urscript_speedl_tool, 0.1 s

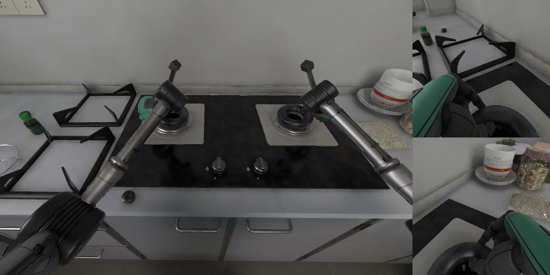R 365 386 507, -5 84 54, 98 -5 18, 10, tips 17 31 124, 15 67 125, 7 45 63, -10 43 56, -22 42 51. L -172 387 509, 7 84 54, 98 3 -18, 12, tips 17 -27 124, 15 -62 125, 7 -45 62, -10 -43 55, -22 -41 50. Base. Head 0 35. Camera 433, 0 71 70, 100 0 0

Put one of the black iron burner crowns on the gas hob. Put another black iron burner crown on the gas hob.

speedl(in_tool([-0.022, 0.011, 0.020, 0.00, 0.00, 0.00]), a=5) # right
rq_move(255) # right
set_thumb([0.000, 0.000, 0.000]) # right
set_index([0.000, 0.000, 0.000]) # right
set_middle([0.000, 0.000, 0.000]) # right
set_ring([0.000, 0.000, 0.000]) # right
set_little([0.000, 0.000, 0.000]) # right
speedl(in_tool([-0.015, 0.001, 0.021, 0.00, 0.00, 0.00]), a=5) # left
rq_move(255) # left
set_thumb([0.000, 0.000, 0.000]) # left
set_index([0.000, 0.000, 0.000]) # left
set_middle([0.000, 0.000, 0.000]) # left
set_ring([0.000, 0.000, 0.000]) # left
set_little([0.000, 0.000, 0.000]) # left
set_base([0.000, 0.000, 0.00])
set_head([0.00, 0.00])
